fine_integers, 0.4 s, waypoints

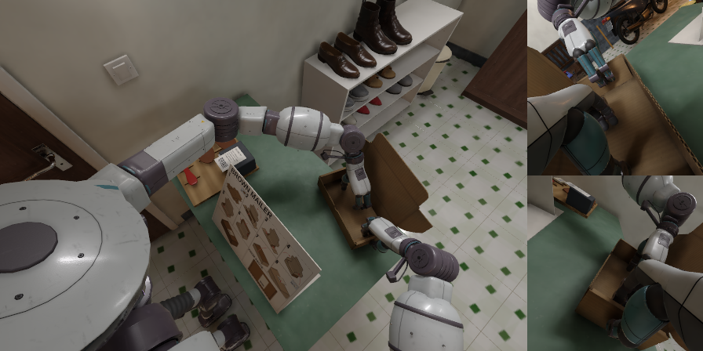R 706 -208 845, 3 9 -100, 32 94 10, 15, tips 22 43 152, 30 78 154, 6 79 153. L 787 -48 823, 1 0 -100, 23 97 0, 69, tips 21 -14 153, 30 -102 155, 6 -103 154. Base. Camera 308 -216 1735, 26 44 -86, 79 -61 -7
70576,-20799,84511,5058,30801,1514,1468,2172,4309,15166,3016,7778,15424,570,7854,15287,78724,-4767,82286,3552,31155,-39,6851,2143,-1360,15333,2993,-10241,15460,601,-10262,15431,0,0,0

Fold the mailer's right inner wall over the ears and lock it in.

70839,-20715,84261,5030,30548,3239,41,2406,6354,14454,2947,6188,14874,590,7425,15138,78697,-4545,80588,3603,31273,80,5341,2249,-1798,15352,2961,-10187,15495,598,-10231,15515,1,10,1
